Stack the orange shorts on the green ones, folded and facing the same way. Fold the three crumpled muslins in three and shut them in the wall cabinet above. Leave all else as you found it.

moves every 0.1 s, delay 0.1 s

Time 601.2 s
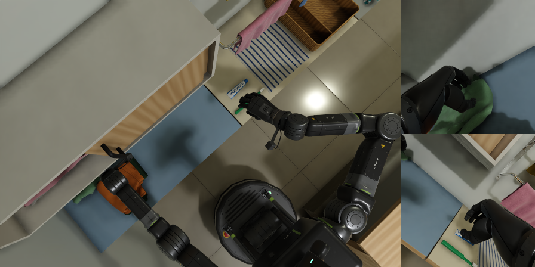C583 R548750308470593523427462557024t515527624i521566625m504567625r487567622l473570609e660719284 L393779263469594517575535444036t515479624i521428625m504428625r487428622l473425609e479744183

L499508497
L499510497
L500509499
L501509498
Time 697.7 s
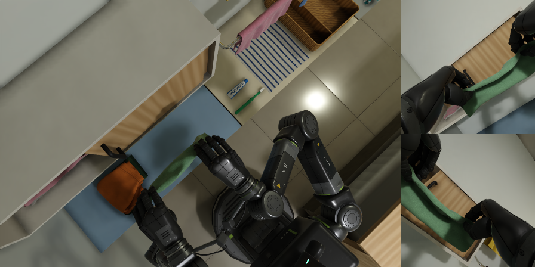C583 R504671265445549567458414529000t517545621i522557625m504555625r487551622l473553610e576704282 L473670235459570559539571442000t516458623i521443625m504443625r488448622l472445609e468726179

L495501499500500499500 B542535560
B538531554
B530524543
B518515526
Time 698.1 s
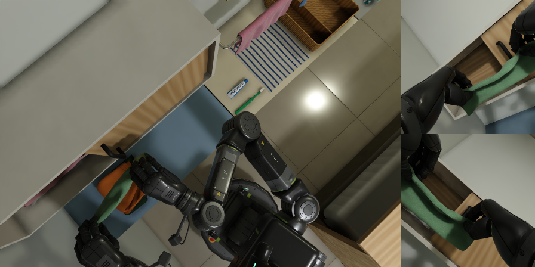C583 R458672249434550556452415520000t517545621i522557625m504555625r487551622l473553610e534704280 L433672213450571550551570450000t516458623i521443625m504443625r488448622l472445609e445725160

hold
hold
hold
hold
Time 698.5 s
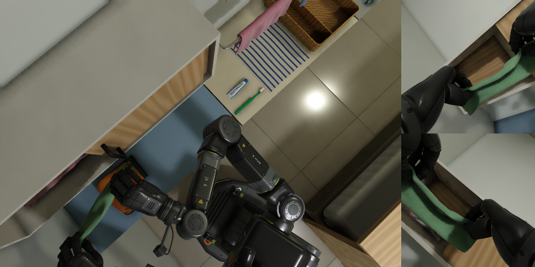C583 R450671243431550553452414518000t517545621i522557625m504555625r487551622l473553610e523704279 L427671206448570548552571453000t516458623i521443625m504443625r488448622l472445609e439725155

hold
hold
hold
hold
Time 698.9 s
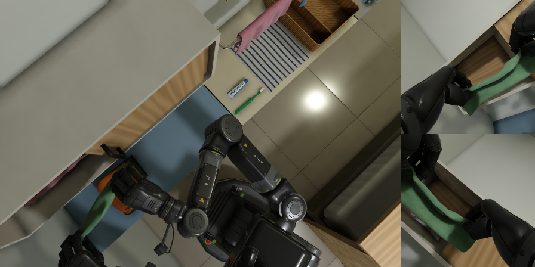C583 R450672243431550553451414518000t517545621i522557625m504555625r487551622l473553610e523704278 L426671207448571548552571452000t516458623i521443625m504443625r488448622l472445609e439725155

hold
hold
hold
hold
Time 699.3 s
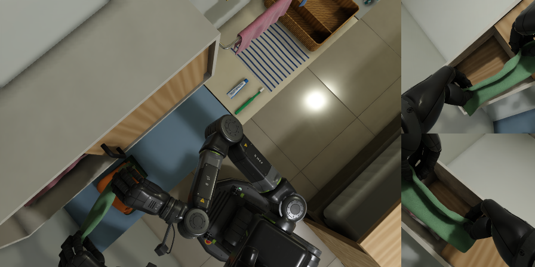C583 R450671243431550553452414518000t517545621i522557625m504555625r487551622l473553610e522704278 L427671207448571548552571452000t516458623i521443625m504443625r488448622l472445609e439725155

hold
R492500495500503500500 L488500497500502500500
R481501490500505500500 L474501495500505500500
R475501488500506500500 L467503495500506500500
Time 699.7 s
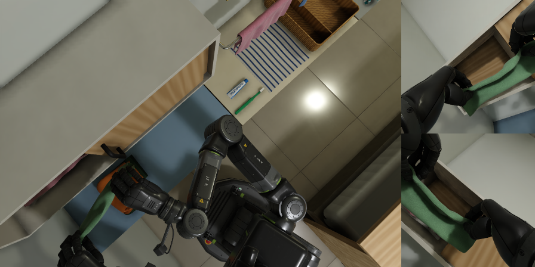C583 R449672243432550554452414519000t517545621i522557625m504555625r487551622l473553610e521704277 L425671207448571548552571452000t516458623i521443625m504443625r488448622l472445609e439726154

R476501492501506500500 L468502497500506500500t501490496i499508497m500503499
R479501497501506501500 L472501502500506500500t501487495i499509497m500504499
R481500501500505501500 L475500506500505500500t501484493i499511496m501505498
R480500505500504500500 L475500510500504500500t502481491i499513495m501506497l500501500
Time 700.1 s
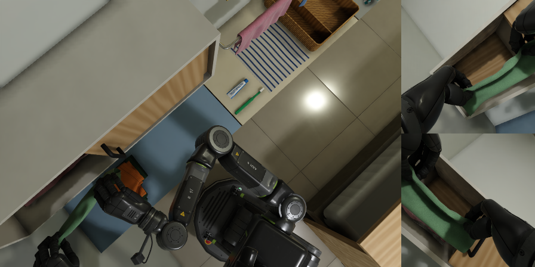C583 R438673240437550560454414523000t517545621i522557625m504555625r487551622l473553610e514702269 L411673206453571552548570447000t516458623i521443625m504443625r488448622l472445609e438730149

R479500507500504500500e494498491 L473500512500504500500t503478489i499514494m501507497
R478500510500504501500e495498492 L473499514500504500500t503475488i500516494
R478499512500503501500 L474499516500504501500m500507497
R479501514500503500500 L476499518500504501500
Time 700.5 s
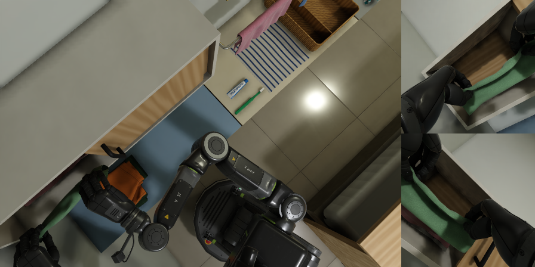C583 R429673243441550564455414526000t517545621i522557625m504555625r487551622l473553610e511701265 L399673211457572555545569444000t516457623i521443625m505443625r488448622l472446609e438729149

R480501516500504500500 L476501519500503500500i498517493m500508497r500501500l500501500
R481500517500503501500 L478500520500503500500
R482500517500502501500 L479500520t502475488
R482501519500502500500 L480500521500502500500m501508496r500501500
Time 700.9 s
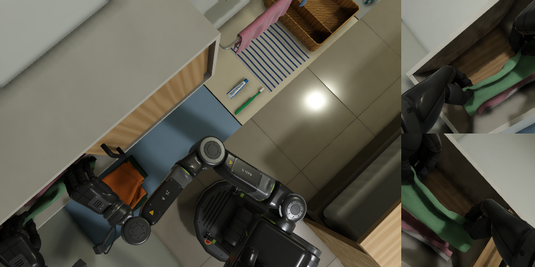C583 R419674249445550567456414528000t517545621i522557625m504555625r487551622l473553610e509702261 L388674219460572557542569441000t517456623i523443626m504444625r488448622l472447609e439725152

R482501519e498498496 L481500522l500501500
R482501519500501501500e498499495 L481501522501501501500t501475487i497519492r500501500e501486504
R483500519500502501500 L481501522501501501500e502484503
R482502520 L479502520500501501500
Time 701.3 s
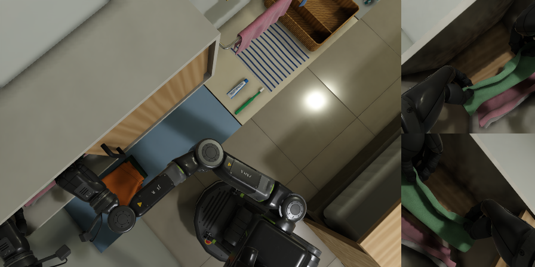C583 R412675256446550568457415529000t517545621i522557625m504555625r487551622l473553610e508702260 L380674227462573557541569440000t518456623i523442626m504444625r488449622l472447609e440719155

R482501520501501500500 L480501522500502501500m500507497
R482503521500502500500e496495489 L481501522i494518493
R484502520500502501500e499489490 L483501522501501500500
R491499513e499491493 L491500514501501500500
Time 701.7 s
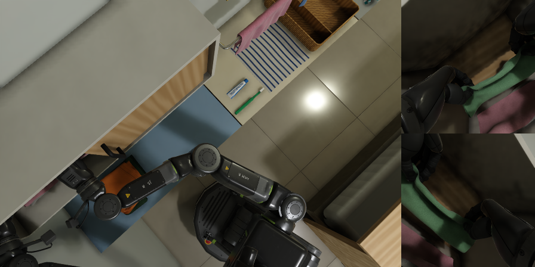C583 R402676266449550569457415531000t517545621i522557625m504555625r487551622l473553610e506701256 L369676238463572558538569439000t517455622i525442626m504446624r488450622l472448609e442708159

Li497519492r500501500
L502497499t503479489i498518492
Lt502486494i499514495m500504499
Lt501492497i500511496m500502499
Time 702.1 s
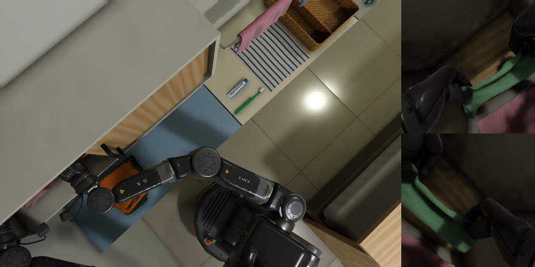C583 R399676269449550570459414531000t517545621i522557625m504555625r487551622l473553610e506699254 L366676241464572559538569439000t515454622i520441626m504447624r488450622l472448609e445701161

hold
R502499501
R502499501 L503499500
L504499500
hold
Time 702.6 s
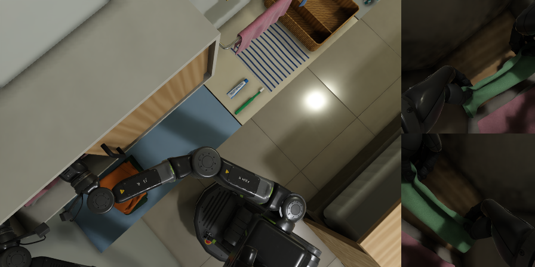C583 R399676269449550570459414531000t517545621i522557625m504555625r487551622l473553610e506699254 L366676241464572559538570439000t516455622i521442626m504446624r488451622l472448609e445702161

hold
hold
R500502503 L499502503500500501500
R497505505e498501497 L496505506501501501500
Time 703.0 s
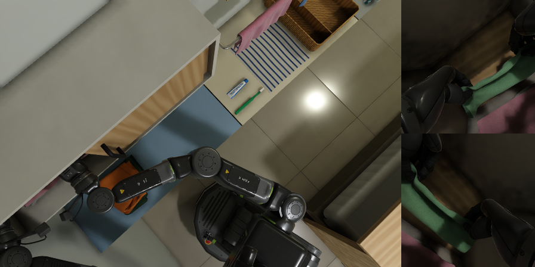C583 R399676269449550570459414531000t517545621i522557625m504555625r487551622l473553610e506699254 L366676241464572559538569439000t516455622i521442626m504446624r488451622l472448609e445702161

R496507505500501500500e499498495 L497507506
R497506504e498498495 L498507505501501501500
R499506502e498499497 L499507503
R500507501e499500499 L500506502502500501500
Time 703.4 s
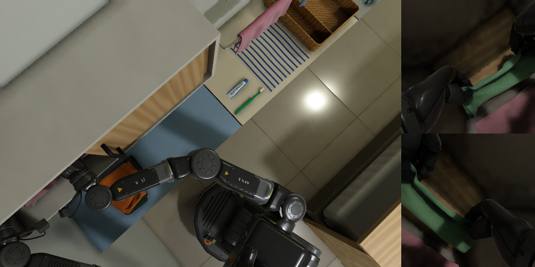C583 R397679271449550570459414531000t517545621i522557625m504555625r487551622l473553610e505698253 L364679243464571560537570439000t516455622i521442626m504446624r488451622l472448609e446699162

R501507501500501500500e499500498 L502507500502500501500
R502507500e499501499 L503508499
R503507498 L503508498
R504507498 L505508497501500501500
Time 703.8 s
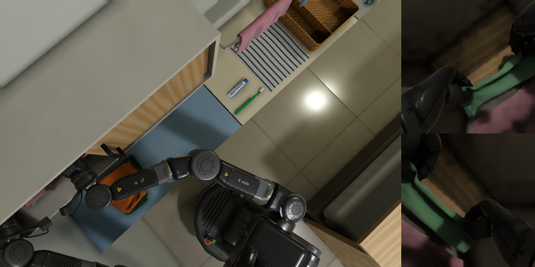C583 R397683272450550571459414531000t517545621i522557625m504555625r487551622l473553610e506698253 L363683244463569562536572440000t516455622i521442626m504446624r488451622l472448609e445705162

R505507498 L506507496
R506507497500499500500 L506507496
R506505496499499500500 L506504496501500500500
R507503496499498500500 L507504495
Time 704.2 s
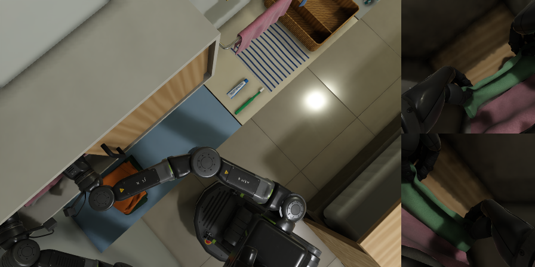C583 R398686271450550571459414531000t517545621i522557625m504555625r487551622l473553610e506700256 L364686243463568563535573441000t516455622i521442626m504446624r488451622l472448609e442714161

R508502495498498500500 L508503493
R509503495498498500500 L509503493501500501500
R508503493499497500500 L509503493
R508503494499497500500 L509504493
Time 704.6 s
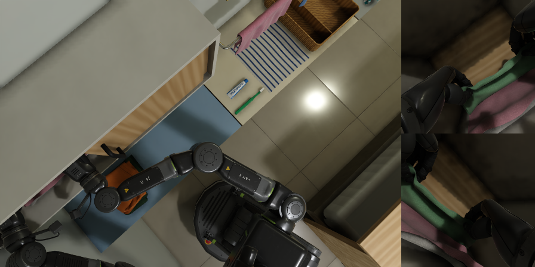C583 R400688268448551568458415532000t517545621i522557625m504555625r487551622l473553610e508701259 L367688240462567563535574442000t516455622i521442626m504446624r488451622l472448609e441722159

R508503494498497501500 L508503493
R508504495498497501500 L508503493501500500500
R507503495499497500500 L508504494
R507503494499497500500e503499505 L508504494500499501500
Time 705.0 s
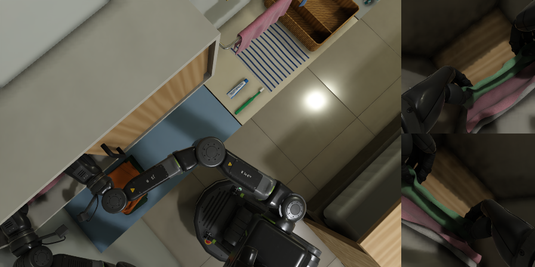C583 R403690266444552564457415532000t517545621i522557625m504555625r487551622l473553610e510702263 L370690237462567564535575443000t516455622i521442626m504446624r488451622l472448609e441728157

R507504495498497500500 L507504494500499501500
R507503495 L507503494
R505502497499499500500 L505502496
hold
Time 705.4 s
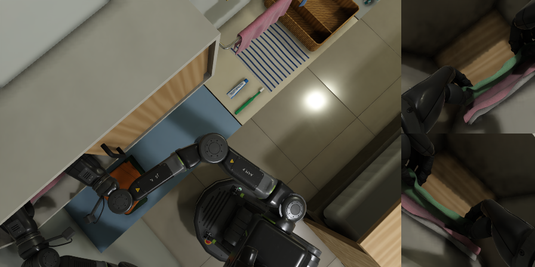C583 R405692263442554561456416532000t517545621i522557625m504555625r487551622l473553610e512702266 L372692235460566564535575444000t516455622i521442626m504446624r488451622l472448609e440734155

hold
hold
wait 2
L502498501
L501497501
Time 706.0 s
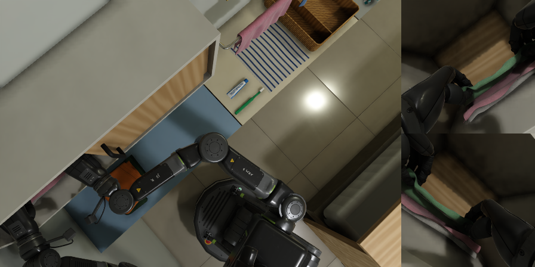C583 R405693263442554561456416532000t517545621i522557625m504555625r487551622l473553610e512702266 L373693234461566564535575444000t516455622i521442626m504446624r488451622l472448609e440734155

R502498500
hold
hold
hold
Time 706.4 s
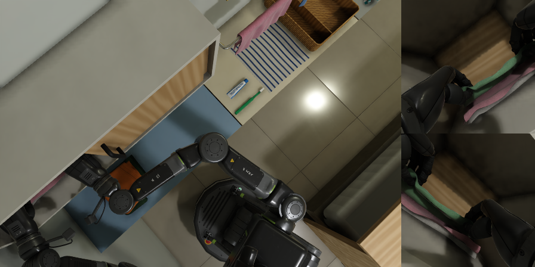C583 R405692263442554561456416532000t517545621i522557625m504555625r487551622l473553610e512702266 L372692235461566564535575444000t516455622i521442626m504446624r488451622l472448609e440734155

R503499498500499500500 L503500498501500501500
R504500497 L505500496
R505500496499499501500 L505500496
R505499496t502521490 L505498496501500500500
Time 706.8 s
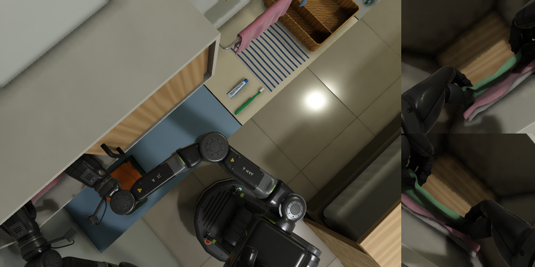C583 R406693262441554560455416531000t517545621i522557625m504555625r487551622l473553610e512702267 L373693234460565565534576444000t516455622i521442626m504446624r488451622l472448609e440735154

R504497498499499500500t501515494i498487495m501495498r500502500l500501500 L504498498t500495498i499509497m501501499r500498500l500499500
R502495498499499499500t499500500i498496498m500500499r500506500l500505500 L503496499t500503500i500504498m500498500r500494500l500495500
R502494498t498490503i499502500m500504501r500508500l501506500 L503494499t499510502i500499499m500494501r500493500l500494500
R503494497499500499500t499489503r500507500l500507500 L503494498i500500499m500496501r500493500l500494500
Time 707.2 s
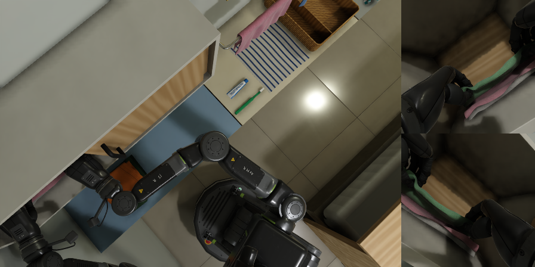C583 R407692260440555559455417532000t516544622i521558625m504557625r487555621l473556610e513702267 L374692233460565565534576445000t515458623i521443626m504445624r488447621l473445609e440736154

R503494497499500499500t499486502i500506500m500506500r500507500l500508500 L503495498499500500500t500511501i500494500m500494500r500492500l499491500
R503495497499499499500t500495501i500502500m500502500r500503500l499504500 L504496498t500505500i500497500m500498500r500495500l500495500
R504496497t500495500i500505500m500505500r500505500l500505500 L505496497t500506500i500494500m500495500r500494500l500493500
R506496496t500499500i500502500m500502500r500502500l500502500 L505496496t500502500i500497500m500497500r500497500l500497500
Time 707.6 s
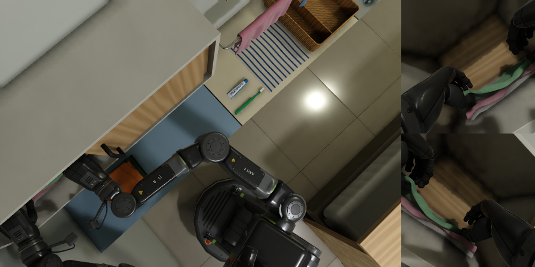C583 R407690259441557557453418533015t515531625i521561625m504562625r487562621l472564610e513701266 L375691232460565565534576444015t515468624i521439625m504439625r488438621l472436609e440735153

R508496494t500496500i500505500m500504500r500504500l500505500 L507496494t500504500i500496500m500495500r500495500l500495500
R510496491t500498500i500502500m500502500r500502500l500502500 L510496491m500497500r500497500
R512497489t500496500i500504500m500504500r500504500l500504500 L512497489t500504500i500496500m500497500r500496500l500497500
R513497488t500498500i500502500m500502500r500502500l500502500 L513497488m500498500l500498500
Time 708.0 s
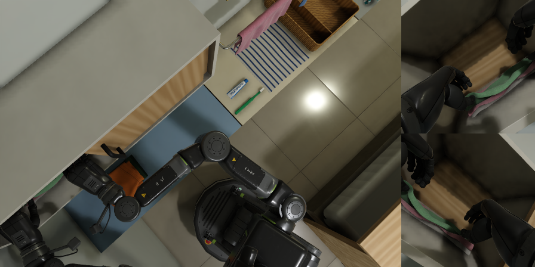C583 R410689256441556557453418533023t515528625i521566625m504566625r487566622l472568610e513700267 L378690229460565564534576444023t515472624i521434625m504434625r488433621l472431609e440737152

R513497488t500498500i500502500m500502500r500502500l500502500e502495500 L514497488
R513497488 L514497489
R513498488 L515497489
R512499488 L515498491
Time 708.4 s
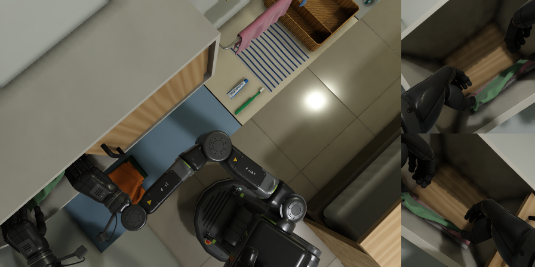C583 R415688251441556557453418533027t514526625i521568625m504568625r487568622l472570610e514698267 L383689223460565565534576445027t515474624i521432625m504432625r488431621l472430609e440740149

L510499495
R503498498
hold
R502499500499500500500
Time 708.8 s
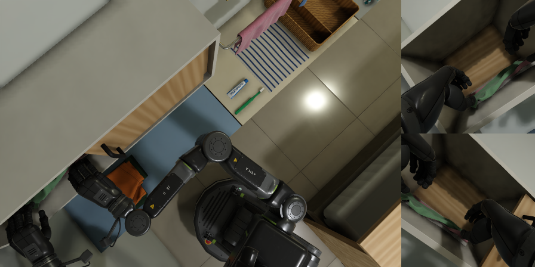C583 R417688248441556557453418533027t514526625i521568625m504568625r487568622l472570610e514698267 L386689221460565565534576444027t515474624i521432625m504432625r488431621l472430609e440742147

L502498500
R503499499t501499500i500501500m500501500r500501500l500501500 L503497499t500501500m500499500r500499500l500499500
R512499492500498500500 L507494496499500499500
R521500485499495499500t500499500m500501500 L510491494498500499500t500501500i500499500m500499500l500499500
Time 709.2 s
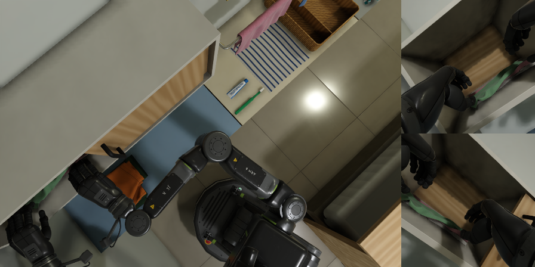C583 R418688247441557557453418533028t515525625i521569625m504569625r487569622l472571610e514698267 L386689221461566564534576444028t515475624i521432625m504432625r488431622l473429609e440742147

R526501484498494499500t500499500e509497510 L512489493
R527503486498494499500t500499500i500501500m500501500r500501500l500501500 L512489494498500499500t500501500i500499500m500499500r500499500l500499500
R527504489498495498500 L512489495
R525505492498495498500t500499500i500501500m500501500r500501500l500502500 L511488496498501499500t501502500i500499500m500499500r500499500l500499500
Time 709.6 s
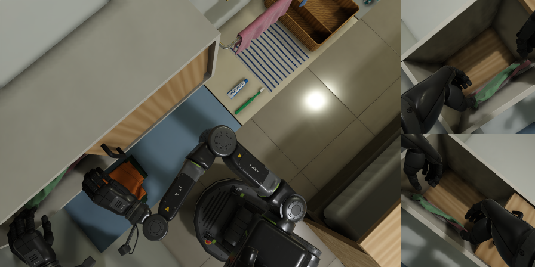C583 R428690240437559550449419531030t515524625i521570625m504570625r487570622l472572610e517698271 L390685218462568563536573442030t514475624i521431625m504431625r488430622l473428609e439739146

R524506495498495498500t500499500 L510489497498501499500l500499500
R523508496498495498500t500498500i500501500m500501500r500502500 L509488498498501499500i500499500m500499500r500499500l500499500
R524511499498495498500i500501500m500501500 L510487499498501499500l500499500
R526515503498496497500t500498500i500502500m500502500l500502500e516507517 L509487499497501498500t500501500i500499500m500499500r500499500l500499500
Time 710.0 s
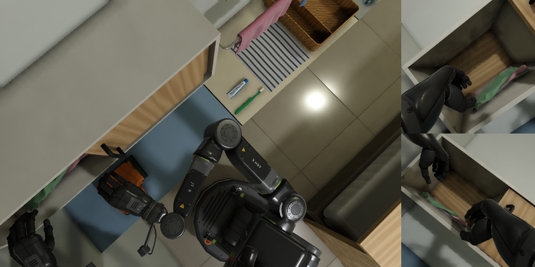C583 R438693238435562544445422529033t515523625i521571625m504571625r487571622l472573610e521700276 L394680217463570561536571440033t515477624i521430625m504430625r488429622l473427609e438735146

R528520506497497497500 L509486500497501498500
R529522508497497497500t500498500i500502500m500502500r500501500 L509485501497501499500i500499500m500499500r500499500l500499500
R528525511497496496500i500501500 L508487502497502499500
R526524514498496496500t500498500i500501500m500501500r501502500l500501500 L508487502497502499500t500501500i500499500m500499500r500499500l500499500
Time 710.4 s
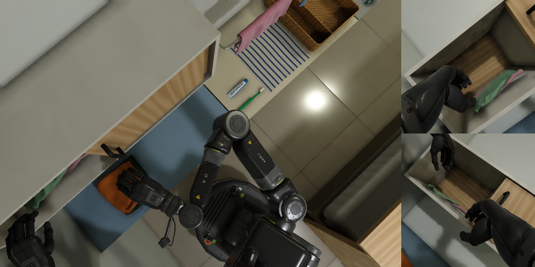C583 R449703240435566538440425529037t515521625i521573625m504573625r487573622l472575610e529705284 L397675217466573559537568436034t515478624i521429625m504429625r488428622l473426609e437728148

R523524516498497496500e528517521 L508489502498501498500
R521523517497498496500i500501500m500501500r500502500l500502500e529515519 L508491501498501499500t500502500i500499500m500499500r500499500l500499500
R520523518497498496500t500499500i500501500e532514518 L507492501498501499500
R519523520497498496500t500498500i500502500m500502500r500501500l500502500 L507492502498501499500i500499500m500499500r500499500l500499500
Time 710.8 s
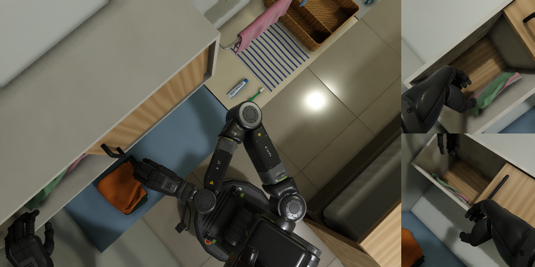C583 R459713247437571532435430529039t515520625i521574625m504574625r488575622l472576610e540712292 L400671217469576557536565433037t515479624i521428625m504428625r488427622l473425609e437722149

R518523521497498495500r500501500 L507493502498501499500
R517524523497498495500r500501500 L507493502i500499500m500499500l500499500
R516523524497498496500i500501500m500501500r500501500 L507494502499501499500
R515523525497498496500t500499500i500501500m500501500r500502500l500502500 L507495503498501499500t500501500i500499500m500499500r500499500l500499500
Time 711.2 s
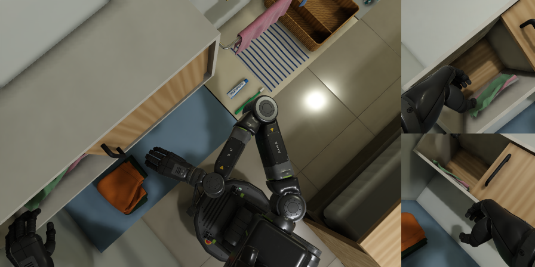C583 R466724256441576527430435529042t515518624i521575625m504576625r487576622l472578610e556718298 L403669219470578555537563431038t515480624i521426625m504426625r488426622l473424609e438719150

R514524527497498496500i500501500 L507496503498501499500
R512523527497498496500r500501500e542507503 L506496502
R508514518 L503498501499501500500
hold
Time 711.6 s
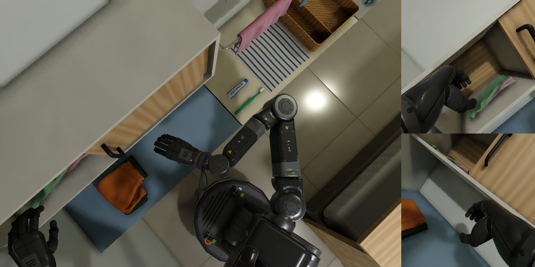C583 R472734268445581522425441530044t514517624i521576625m504576625r487577622l472580610e574724301 L405668220472580554536561429040t515480624i521426625m504426625r488425622l473423609e438716152

hold
R500499498
L501499498
hold
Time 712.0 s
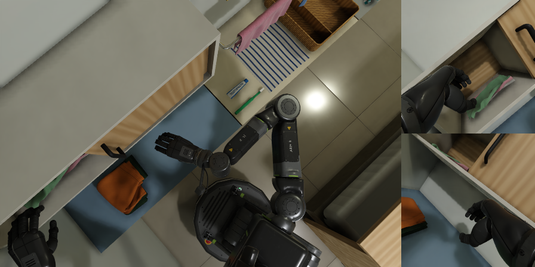C583 R472735268445581522425441530044t514517624i521576625m504576625r487577622l472580610e576724301 L405668220472580553536560429040t515480624i521426625m504426625r488425622l473423609e438716152

R500499499
R500499498
hold
hold
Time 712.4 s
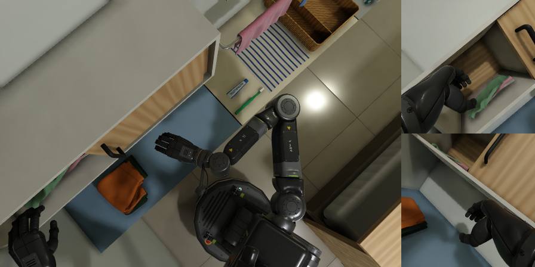C583 R472735268445581522425441530044t514517624i521576625m504576625r487577622l472580610e576724301 L405668220472580553536560429040t515480624i521426625m504426625r488425622l473423609e438716152

hold
L507499499505497496500
L514500500511494491500t500501500m500499500l500499500
L517501501513494490500
L517500501512494490500i500499500r500499500
